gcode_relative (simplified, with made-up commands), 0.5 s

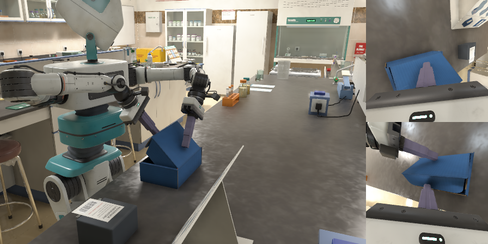R 399 -9 152, 22 56 -80, 13 -83 -54, 0. L 517 16 121, 9 -54 -84, 12 -83 55, 0. Base. Camera 1097 -916 544, -51 81 -29, 84 54 0

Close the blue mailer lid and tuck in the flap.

T1 G91 G1 X1.0 Y-0.3 Z-33.1
T2 G91 G1 X-5.8 Y-1.0 Z-10.1 A0.0 B0.0 C0.1 S0.6
